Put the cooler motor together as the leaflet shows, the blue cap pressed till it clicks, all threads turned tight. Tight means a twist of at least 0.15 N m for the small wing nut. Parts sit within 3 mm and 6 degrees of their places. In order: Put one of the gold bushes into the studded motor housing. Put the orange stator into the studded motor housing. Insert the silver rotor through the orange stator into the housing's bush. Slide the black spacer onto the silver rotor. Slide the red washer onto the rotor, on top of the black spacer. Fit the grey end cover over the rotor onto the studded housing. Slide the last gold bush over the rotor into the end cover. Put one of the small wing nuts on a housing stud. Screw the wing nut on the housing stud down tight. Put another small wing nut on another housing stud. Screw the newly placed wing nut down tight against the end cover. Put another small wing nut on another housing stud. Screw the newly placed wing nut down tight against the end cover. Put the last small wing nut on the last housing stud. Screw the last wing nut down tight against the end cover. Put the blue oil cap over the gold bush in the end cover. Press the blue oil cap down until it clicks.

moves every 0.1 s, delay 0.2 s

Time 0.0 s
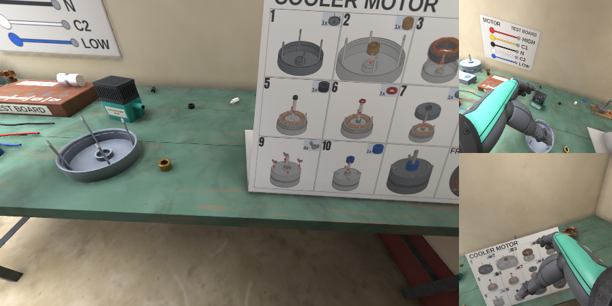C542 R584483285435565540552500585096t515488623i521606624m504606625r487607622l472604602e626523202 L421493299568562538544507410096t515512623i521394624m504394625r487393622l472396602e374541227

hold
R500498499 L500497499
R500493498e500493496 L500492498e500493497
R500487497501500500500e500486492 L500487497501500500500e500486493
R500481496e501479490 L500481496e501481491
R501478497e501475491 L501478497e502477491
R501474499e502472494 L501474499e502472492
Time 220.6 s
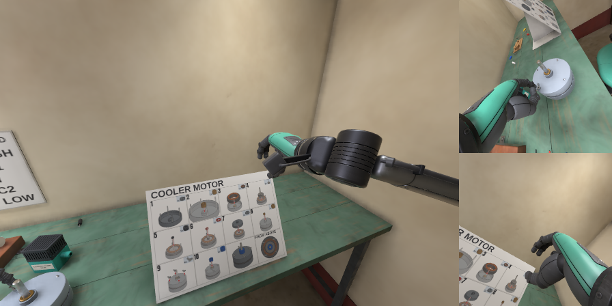C522 R524550347485582555479443579043t515518624i524575625m506575625r490540566l479539559e614546270 L352615311500600500423500436000t533422594i528392622m505460564r490462558l478462554e371556227

L506503488
L503499485
L498500484
L491500488i501502501
L486500493i501504501
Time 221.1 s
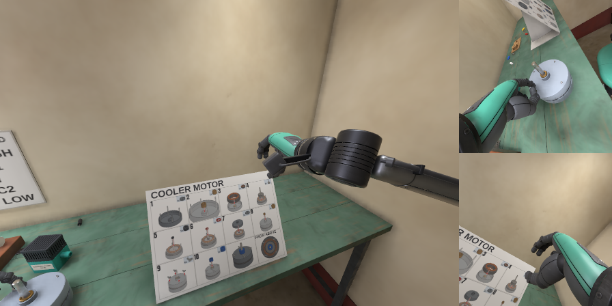C522 R524550347485582555479443579043t515518624i524575625m506575625r490540566l479539559e615546270 L355618308499600500424499436000t533422594i528388621m505460564r490462558l478462554e370552223

L484500501
L485499506i500506502
L492493506i498504502
L499487504i497504502
L510490510i497500501
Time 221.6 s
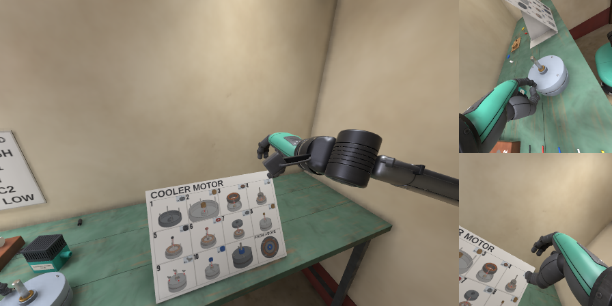C522 R524550347485582555479443579043t515518624i524575625m506575625r490540566l479539559e614546270 L348618307500600500423500436000t533422594i531390621m505460564r490462558l478462554e371555225

L519497517i499499500
L515507514i500498499e501505506
L506512505
L504509495i501498499
L507503488
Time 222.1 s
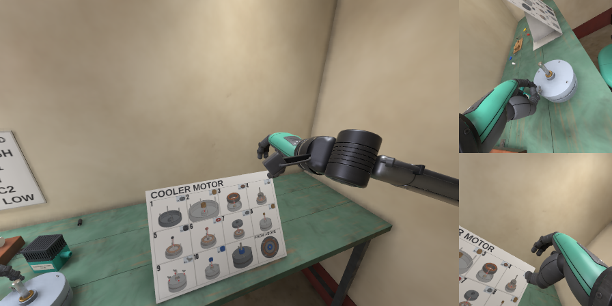C522 R524550347485582555479443579043t515518624i524575625m506575625r490540566l479539559e614546270 L353615312500600500423499436000t533422594i528392622m505460564r490462558l478462554e371557227

L503500484
L497499484
L491500488
L486500493i501503501
L484500500i500505502
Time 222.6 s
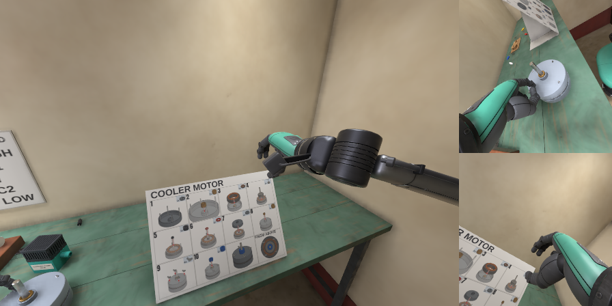C522 R524550347485582555479443579043t515518624i524575625m506575625r490540566l479539559e614546270 L354618307499600500424499435000t533422594i528388620m505460564r490462558l478462554e370550222

L485499506
L492493506i498506502
L497488503i497504502
L500490501
Li499499500
